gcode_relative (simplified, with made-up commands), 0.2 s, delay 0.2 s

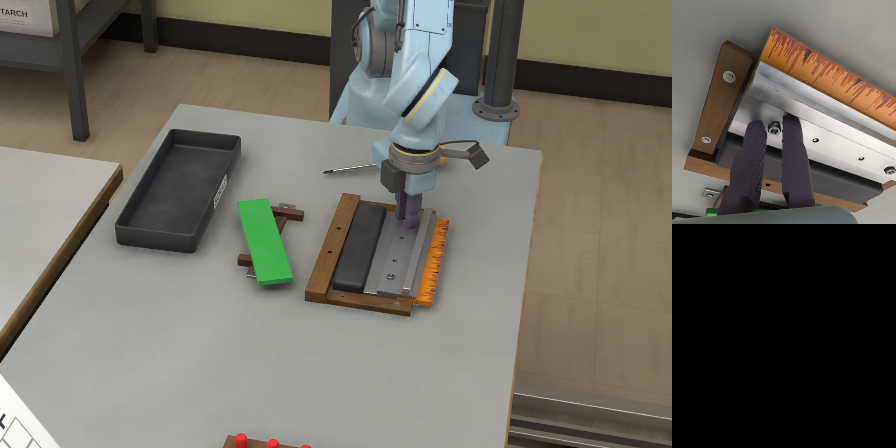R 531 109 32, 0 0 -100, 75 66 0, 14. Camera 1795 258 903, -80 -16 -57, -21 98 3

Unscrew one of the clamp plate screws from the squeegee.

G91 G1 X-0.1 Y-2.9 Z-0.3 A0.0 B-0.1 C-24.9 S14.4
